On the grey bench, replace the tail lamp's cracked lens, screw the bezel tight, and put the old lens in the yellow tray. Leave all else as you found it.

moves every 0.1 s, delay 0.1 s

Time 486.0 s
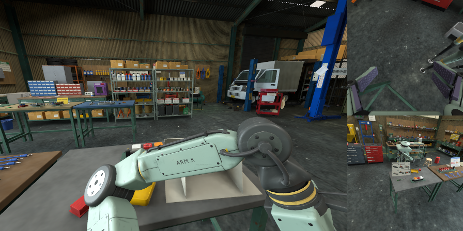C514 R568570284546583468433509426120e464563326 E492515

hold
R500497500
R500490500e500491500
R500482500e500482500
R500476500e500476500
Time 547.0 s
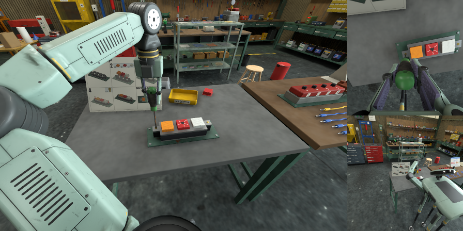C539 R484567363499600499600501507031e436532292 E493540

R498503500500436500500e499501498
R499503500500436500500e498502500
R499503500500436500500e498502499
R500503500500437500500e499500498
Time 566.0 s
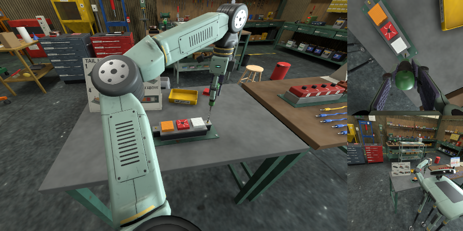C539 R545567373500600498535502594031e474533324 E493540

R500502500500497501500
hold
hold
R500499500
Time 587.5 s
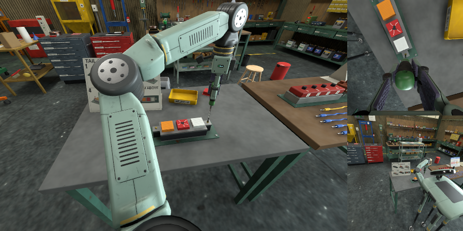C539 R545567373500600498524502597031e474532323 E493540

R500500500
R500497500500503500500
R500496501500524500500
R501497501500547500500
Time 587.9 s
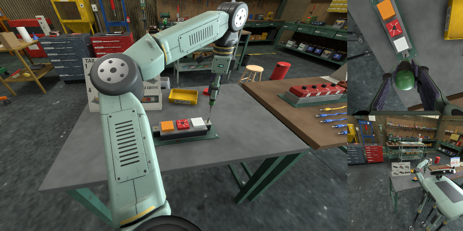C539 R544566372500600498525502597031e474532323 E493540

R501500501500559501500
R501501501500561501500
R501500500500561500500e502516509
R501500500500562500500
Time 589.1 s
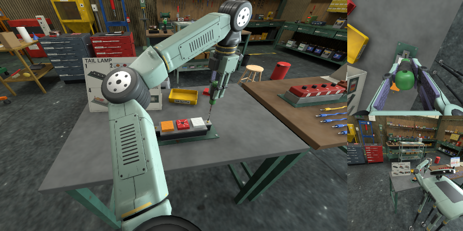C539 R546566372500600502534502406031e475541329 E493540

R500500499500562501500
R500500499500562500500e498500500
R500501499499562500500
R499500499500562500500e498498499
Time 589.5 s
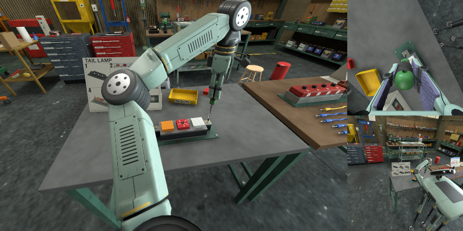C539 R546566372501600502449502414031e474542329 E493540

R499500500500562500500e499500499
R499499500500561500500e500500500
R499500500500562500500e500498499
R499501500500559501500
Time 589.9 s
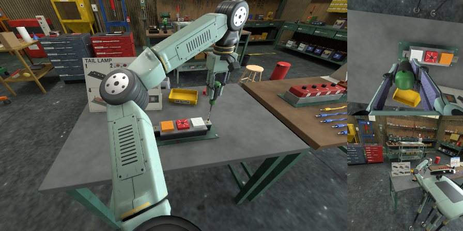C539 R545566372502600500401502484031e474542329 E493540

R499503500500537501500
R500505500500510500500
R500504500500478500500
R501504500500453500500
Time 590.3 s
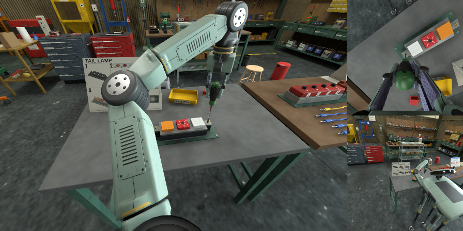C539 R545566372502600499407502538031e474543329 E493540

R501503501500440500500
R501503501500437500500
R501503501500437500500e498491494
R501503501501438500500
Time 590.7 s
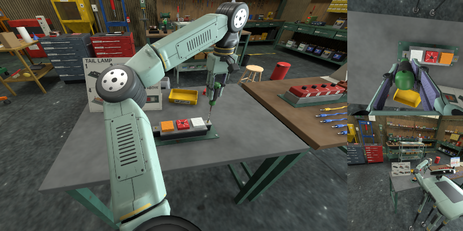C539 R545567372502600500407502465031e473538327 E493540

R501503501501439500500
R500503502500437500500
R500503502500438500500e501496498
R500503502500436500500e501500501
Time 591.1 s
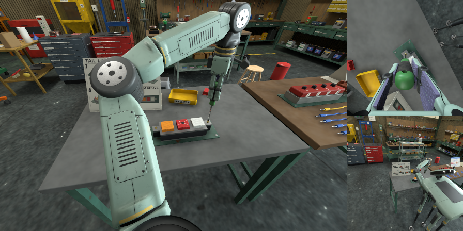C539 R546567372501600502467502406031e474533324 E493540

R500503502501438500500e501503502
R499503502500438500500
R499503502500437500500e501501501
R499503501501436500500
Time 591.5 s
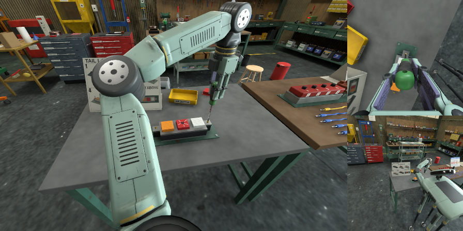C539 R546566373499600501552501415031e475532324 E493540

R499503501501437501500e501501501
R498503501500437500500e501501501
R498503501500437500500e500504502
R498503501500437500500e499500500
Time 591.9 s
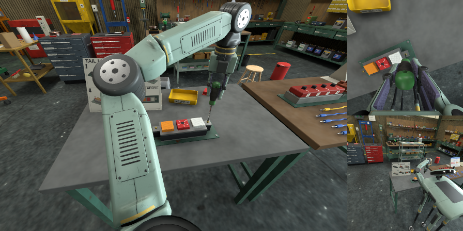C539 R545567373498600500599502487031e475532324 E493540

R499503500500437500500e500498499
R499503500500438500500e499501500
R499503500500438500500e498502501
R499503500500438500500e497503501
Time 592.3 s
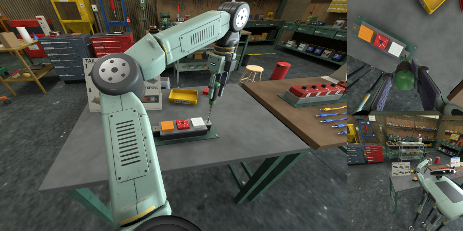C539 R545566373499600499572501569031e475532324 E493540

R499503499500436500500e497501500
R500503499500442500500
R500503500499462500500
hold
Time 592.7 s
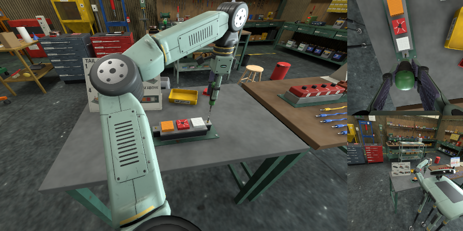C539 R545567372500600499495501600031e474531323 E493540

hold
R500503500500499500500
hold
hold
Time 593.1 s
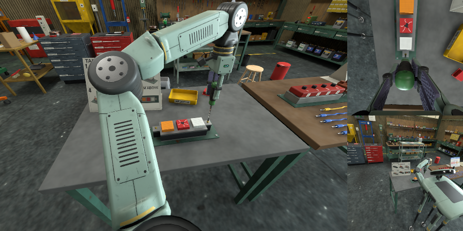C539 R545567372500600498482502598031e474530322 E493540

R500499501
R500496501
R500495500
R500495500500503500500
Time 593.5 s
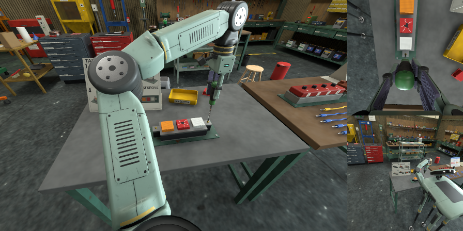C539 R545566372500600498482502598031e474530322 E493540

R500497500500522500500
R500499501500543500500
R500501501500553500500
R500500501500555501500
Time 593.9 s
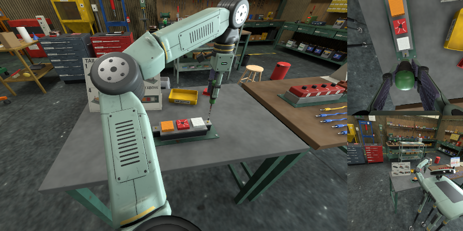C539 R545565372500600498512502599031e475532323 E493540

R500500501500555500500
R501500501500555500500e502515509
R501500500500555500500
R501500500500555500500
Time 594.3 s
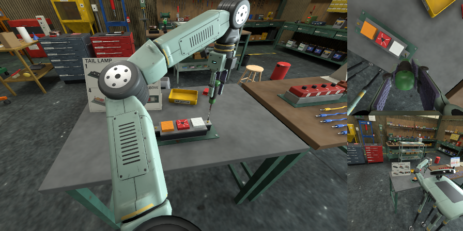C539 R545565373499600499580502560031e476537327 E493540

R501500500500555500500
R501500500500555500500e500500500
R501500500500555501500
R501500499500556500500e499501500
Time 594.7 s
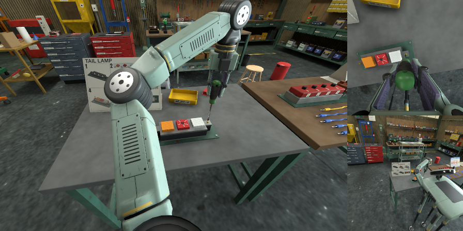C539 R545565373499600500599501485031e476541329 E493540

R501500499500556500500e498499498
R500500499500555500500
R500499499500556500500e498503501
R501500500500551500500e497498498
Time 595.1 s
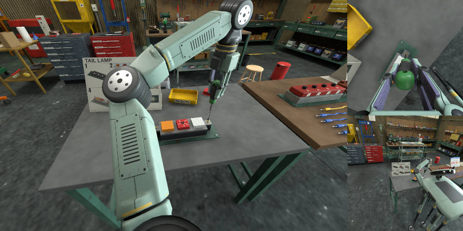C539 R545565373499600502557502418031e476540329 E493540

R500502500500534500500
R500503499
R500505500
R500506500500497500500
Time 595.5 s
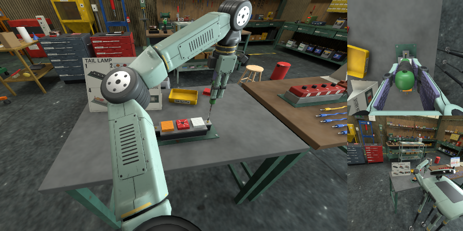C539 R546566372500600502512502401031e475541328 E493540

R500505501500479500500
R500503501500459500500
R499503502500447500500
R499503501500445500500
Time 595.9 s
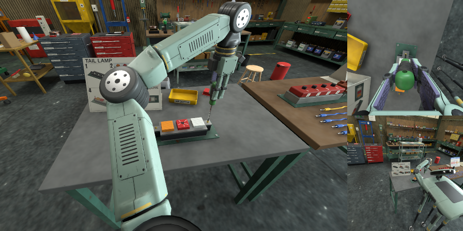C539 R546567373500600502540502408031e475539328 E493540

R499503501500444500500e501493497
R499503501500448501500
R499503501500466501500
hold
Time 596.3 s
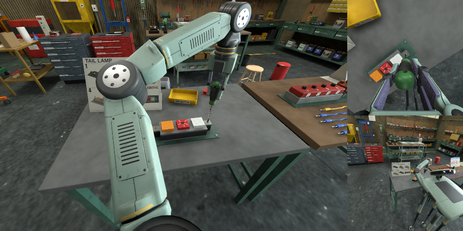C539 R545566373499600501592502460031e475536326 E493540

R499503501500497500500
hold
R500503501501499500500
R500503500505499500500
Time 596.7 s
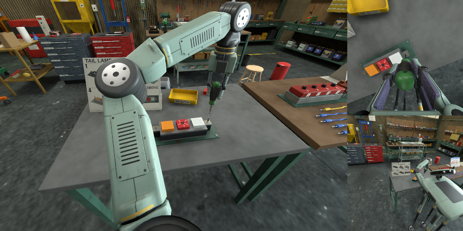C539 R545566373499600500596501472031e475535325 E493540

R500503500511498499500
R499504500518497498500e476498489
R499505500524496498500e472507492
R499505500527495498500e473516496
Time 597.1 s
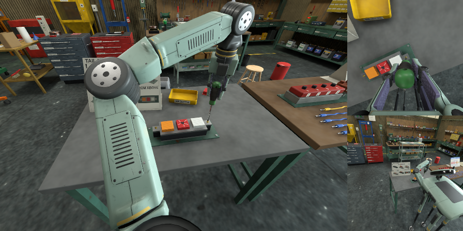C539 R545567372500599515597503474031e470534323 E493540

R498505501528495498500e476514495
R497506501528494499500e479511494
R497506501528494499500e484512497
R498506501528495499500e487510497
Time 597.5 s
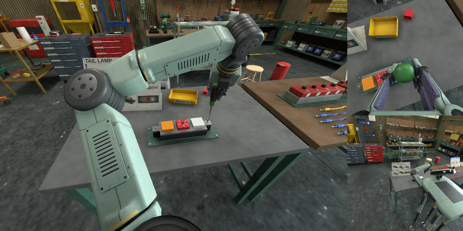C539 R545567372503586551598507483032e459539320 E493540

R498507502528495499500e491502495
R498508502527495500500e495502498
R498509501527495500500e500511506
R498510502526495499500e505511508
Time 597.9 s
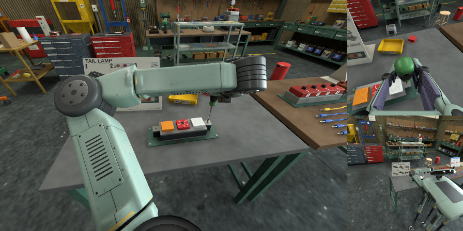C539 R546567372502559581600507493033e455542319 E493540

R499511502526494499504
R499512502525494499500
R499512502522495499500
R499511502516497499500
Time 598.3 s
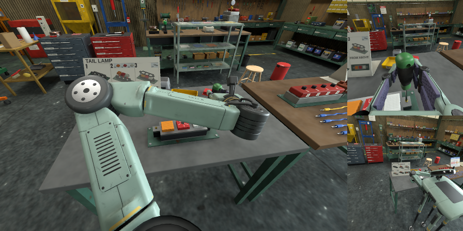C539 R546567371497522598600504503033e459543322 E493540

R499508502509498500500
R499503502
R499498502500499500504
R499494501
